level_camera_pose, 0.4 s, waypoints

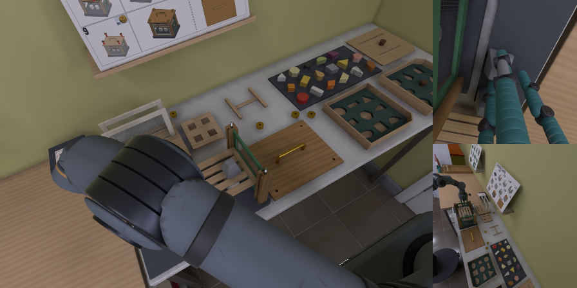R -236 628 200, 8 100 3, -4 4 -100, 41. Base. Camera 670, -7 82 56, 100 9 0
R441657300508600503496504400041 B500500500

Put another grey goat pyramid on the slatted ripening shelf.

R441639300506600506539503408037
